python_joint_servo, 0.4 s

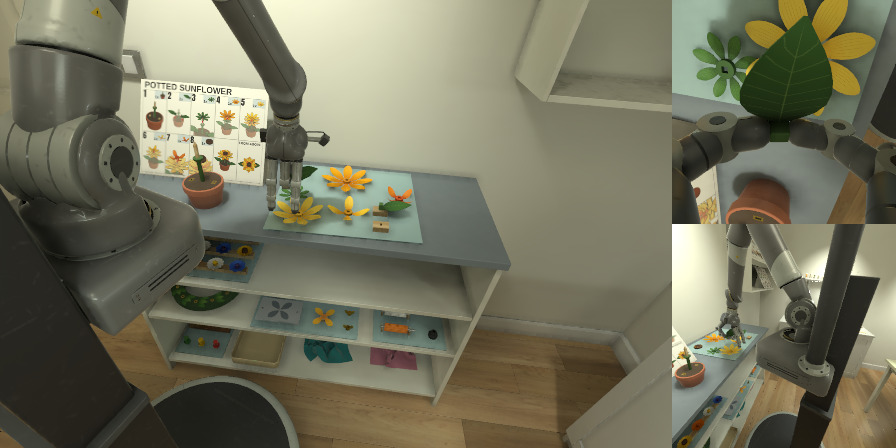R joints -20 29 -28 126 42 32 100, 532 -7 122, 17 11 -98, -90 -39 -20, 10, tips 0 -21 158, 30 100 175, 0 12 160, -30 95 176. Torso joints 857. Base. Camera -149 -453 608, 72 31 -62, 44 -90 5
arm.servo_j([-0.345, 0.513, -0.490, 2.191, 0.728, 0.554, 1.740])
arm.gripper.move(0.010)
arm.move_thumb(0.000, -0.021, 0.158)
arm.move_index(0.030, 0.100, 0.175)
arm.move_middle(0.000, 0.012, 0.160)
arm.move_ring(-0.030, 0.095, 0.176)
torso.move(0.857)
base.move(0.000, 0.000, 0.000)

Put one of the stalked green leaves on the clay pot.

arm.servo_j([-0.551, 0.542, -0.498, 2.148, 0.629, 0.713, 1.993])
arm.gripper.move(0.000)
arm.move_thumb(0.000, -0.015, 0.155)
arm.move_index(0.030, 0.099, 0.175)
arm.move_middle(0.000, 0.004, 0.156)
arm.move_ring(-0.030, 0.095, 0.177)
base.move(0.000, 0.000, 0.001)
